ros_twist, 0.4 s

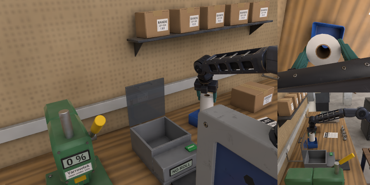R 349 908 1027, 30 17 -94, 50 -87 0, 71. Camera -429 153 1508, 40 84 -37, 88 -46 -8

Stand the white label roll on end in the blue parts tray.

twist: {linear: {x: 0.000, y: 0.002, z: -0.130}, angular: {x: 0.00, y: 0.00, z: 0.00}}
gripper: {position: 0.089}
